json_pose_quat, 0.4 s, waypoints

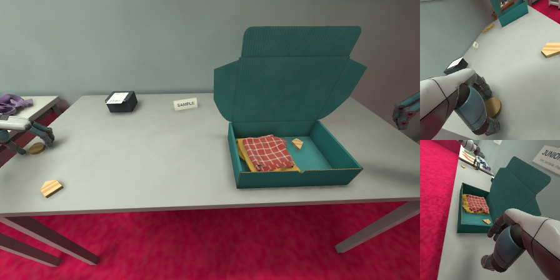R 565 -636 206, 0 0 -100, 58 81 0, 50, tips 21 23 153, 30 93 155, 6 93 154. L 791 665 21, 1 -2 -100, -45 89 -3, 67, tips 21 -14 153, 30 -102 155, 6 -102 154. Base. Head -5 42. Camera 247 -7 490, 74 -7 -67, -9 -100 0
{"right": {"position": [0.565, -0.636, 0.206], "rotation": [0.001, -0.307, -0.952, 0.001], "gripper": 0.050, "thumb": [0.021, 0.023, 0.153], "index": [0.030, 0.093, 0.155], "middle": [0.006, 0.093, 0.154]}, "left": {"position": [0.791, 0.665, 0.021], "rotation": [0.004, -0.234, 0.972, -0.012], "gripper": 0.067, "thumb": [0.021, -0.014, 0.153], "index": [0.030, -0.102, 0.155], "middle": [0.006, -0.102, 0.154]}, "base": [0.000, 0.000, 0.000], "head": [-0.089, 0.734]}

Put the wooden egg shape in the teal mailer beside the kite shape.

{"left": {"position": [0.791, 0.666, 0.020], "rotation": [0.008, -0.234, 0.972, -0.012], "gripper": 0.061, "thumb": [0.022, -0.020, 0.153], "index": [0.030, -0.098, 0.155], "middle": [0.006, -0.100, 0.154]}, "head": [-0.090, 0.732]}
